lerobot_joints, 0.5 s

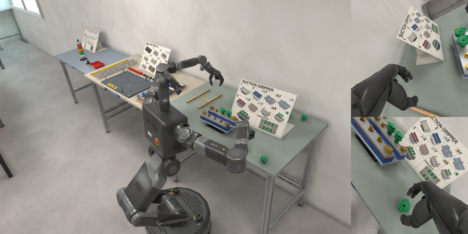R joints 127 81 -122 127 82 -51 19, 416 -281 912, 0 0 -100, 87 50 0, 54, tips 15 12 124, 24 81 125, 6 82 125, -10 40 66, -21 39 59. L joints 123 43 -112 67 126 -61 -28, 621 259 1042, 0 -1 -100, -70 71 -1, 47, tips 15 -16 124, 24 -77 125, 6 -77 125, -10 -41 66, -22 -40 59. Torso joints 225. Base. Camera -577 -1288 2066, 39 74 -55, 85 -52 -11
{"right_j1.pos": 127.5, "right_j2.pos": 80.9, "right_j3.pos": -122.4, "right_j4.pos": 127.2, "right_j5.pos": 81.5, "right_j6.pos": -50.8, "right_j7.pos": 19.3, "right_grip.pos": 57, "right_thumb_x.pos": 14.9, "right_thumb_y.pos": 12.2, "right_thumb_z.pos": 124.1, "right_index_x.pos": 23.6, "right_index_y.pos": 81.4, "right_index_z.pos": 125.4, "right_middle_x.pos": 5.9, "right_middle_y.pos": 81.9, "right_middle_z.pos": 125.1, "right_ring_x.pos": -9.7, "right_ring_y.pos": 40.3, "right_ring_z.pos": 66.2, "right_little_x.pos": -21.1, "right_little_y.pos": 39.1, "right_little_z.pos": 59.2, "left_j1.pos": 122.6, "left_j2.pos": 43.3, "left_j3.pos": -112.0, "left_j4.pos": 67.0, "left_j5.pos": 125.8, "left_j6.pos": -61.0, "left_j7.pos": -28.4, "left_grip.pos": 48, "left_thumb_x.pos": 15.2, "left_thumb_y.pos": -15.9, "left_thumb_z.pos": 124.1, "left_index_x.pos": 24.0, "left_index_y.pos": -77.5, "left_index_z.pos": 125.4, "left_middle_x.pos": 6.4, "left_middle_y.pos": -77.3, "left_middle_z.pos": 125.1, "left_ring_x.pos": -9.8, "left_ring_y.pos": -40.5, "left_ring_z.pos": 66.0, "left_little_x.pos": -21.7, "left_little_y.pos": -39.5, "left_little_z.pos": 59.5, "t1.pos": 225.2, "forward.pos": 0.0, "left.pos": 0.0, "turn_left.pos": 0.0}

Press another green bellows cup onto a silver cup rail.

{"right_j1.pos": 122.8, "right_j2.pos": 80.0, "right_j3.pos": -124.1, "right_j4.pos": 126.4, "right_j5.pos": 76.5, "right_j6.pos": -46.0, "right_j7.pos": 21.1, "right_grip.pos": 38, "right_thumb_x.pos": 14.9, "right_thumb_y.pos": 19.8, "right_thumb_z.pos": 124.2, "right_index_x.pos": 23.6, "right_index_y.pos": 71.3, "right_index_z.pos": 125.4, "right_middle_x.pos": 5.9, "right_middle_y.pos": 71.7, "right_middle_z.pos": 125.1, "right_ring_x.pos": -9.7, "right_ring_y.pos": 40.4, "right_ring_z.pos": 66.4, "right_little_x.pos": -21.7, "right_little_y.pos": 39.0, "right_little_z.pos": 58.3, "left_j1.pos": 122.6, "left_j2.pos": 43.4, "left_j3.pos": -112.0, "left_j4.pos": 67.0, "left_j5.pos": 125.8, "left_j6.pos": -61.0, "left_j7.pos": -28.4, "left_grip.pos": 49, "left_thumb_x.pos": 15.8, "left_thumb_y.pos": -16.0, "left_thumb_z.pos": 124.0, "left_index_x.pos": 24.0, "left_index_y.pos": -77.5, "left_index_z.pos": 125.4, "left_middle_x.pos": 6.4, "left_middle_y.pos": -77.3, "left_middle_z.pos": 124.8, "left_ring_x.pos": -9.9, "left_ring_y.pos": -40.6, "left_ring_z.pos": 66.1, "left_little_x.pos": -21.6, "left_little_y.pos": -39.5, "left_little_z.pos": 59.5, "t1.pos": 225.2, "forward.pos": 0.0, "left.pos": 0.0, "turn_left.pos": 0.0}
